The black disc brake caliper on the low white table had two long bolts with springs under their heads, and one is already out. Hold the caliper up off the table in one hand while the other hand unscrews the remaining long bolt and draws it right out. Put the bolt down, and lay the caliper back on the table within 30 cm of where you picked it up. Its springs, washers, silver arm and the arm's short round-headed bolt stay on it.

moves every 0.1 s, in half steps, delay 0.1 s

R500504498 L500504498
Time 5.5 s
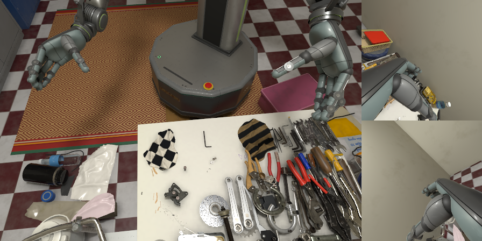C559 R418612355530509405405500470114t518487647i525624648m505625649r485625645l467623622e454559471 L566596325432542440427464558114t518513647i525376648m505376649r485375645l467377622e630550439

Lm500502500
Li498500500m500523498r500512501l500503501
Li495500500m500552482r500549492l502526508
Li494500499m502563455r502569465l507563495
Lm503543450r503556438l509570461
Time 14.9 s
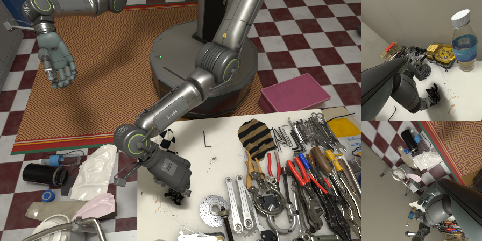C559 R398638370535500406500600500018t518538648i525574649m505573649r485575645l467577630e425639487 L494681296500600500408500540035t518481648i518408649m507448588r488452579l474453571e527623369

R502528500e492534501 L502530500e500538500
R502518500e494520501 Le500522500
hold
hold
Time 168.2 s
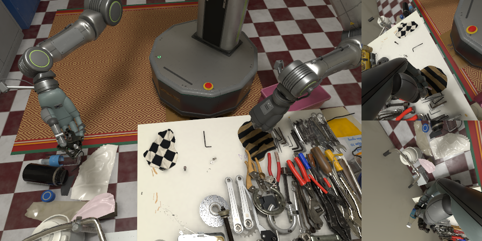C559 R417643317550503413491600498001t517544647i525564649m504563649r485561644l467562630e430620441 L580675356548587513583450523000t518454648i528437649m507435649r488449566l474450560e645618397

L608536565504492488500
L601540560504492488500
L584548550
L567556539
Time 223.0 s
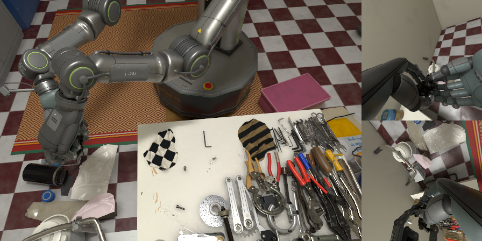C559 R418644318549499413503600501001t517544648i525564649m504563649r485562644l467562630e429620441 L426641315504600503563495577049t518478648i528412649m507412649r488452578l475453571e507619376

Li500505500m501500500
Li500502500m500499500
Lt500492499i500503499m500503499r500500499l500500499
Lt501486498i499505499m500507498r500500497l500500497
Lt501482497i499508498m500509498r500500496l501500497
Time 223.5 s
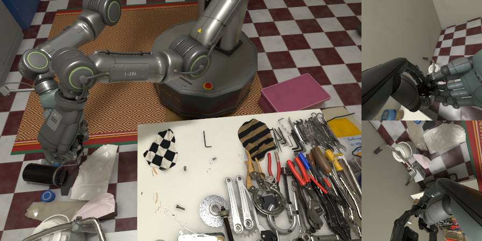C559 R418644318549499413503600501001t517544648i524564649m504563649r485562644l467562630e429620441 L426641315504600503563495577046t518478648i528415649m507413649r488452578l475453570e507619376

Lr500500496l501499497
Lt501483497i499509498m500509498r500500497l501499497
Lr500500497l501499497
Lr500499497l500500497
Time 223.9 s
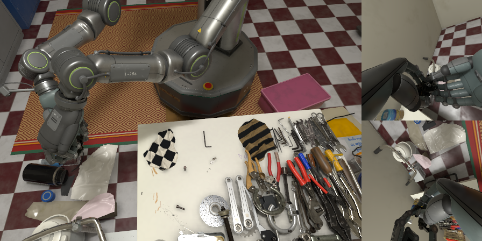C559 R418644318549499413503600501001t517544648i524564649m504563649r485562644l467562630e429620441 L426641315504600503563495577044t518477648i528416649m508414649r488452573l475452565e507619376

Lt502483497r500499497l500500497
Lr500499497
Lt501487498i499507499m499506498
Lt500496500i500502500m500502500r500500501l500500501
Lt500501500i500499500m500499500
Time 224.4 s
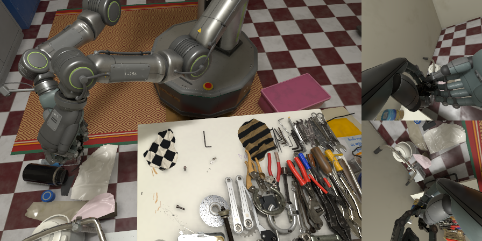C559 R418644318549499413503600501001t517544648i524564649m504563649r485562644l467562630e429620441 L426641315504600503563495577045t517478648i528415649m508414649r489452570l475452563e507619376

hold
Li500499500m500499500
Lt500501500i500499500
Lt500503500i500497500m500497500
Lt500504500i500496500m500496500
Lt500502500r500500501l500500501
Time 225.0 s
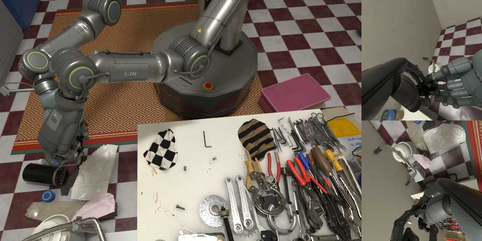C559 R418644318549499413503600501001t517544648i524564649m504563649r485562644l467562630e429620441 L426641315504600503563495577050t517480648i528413649m508412650r489452571l474452564e507619376

Lt501500500i500498500r500500502l500500502
L502500500500498500500t501499500r500500502
L500500502500488500500i500499500r500500502l500500502
L497500504498480500500t500499500r500500502l500500502
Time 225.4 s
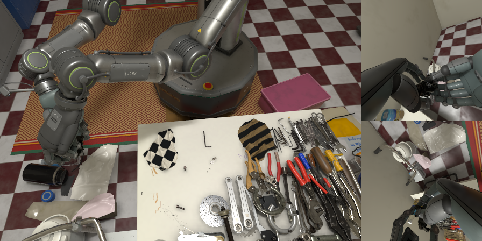C559 R418644318549499413503600501001t517544648i524564649m504563649r485562644l467562630e429620441 L426641315504600503562495578054t518481648i528409649m508408650r489452573l474452566e506619376

L497500504498482500500r500500502
Lr500500502l500500502
Lr500500502
L500500500500498500500t500498500i500502500m500503500r500500504l501501503
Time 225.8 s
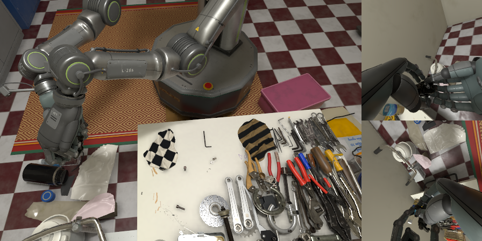C559 R418644318549499413503600501001t517544648i524564649m504563649r485562644l467562630e429620441 L426641315504600503556496583054t518480648i528409649m508408650r489452576l474452568e505619378

Lt500495500i500505500m500506500
Lt500495500i500505500
L502500500t500500499i500505500m500502500
Li500505500m500501499
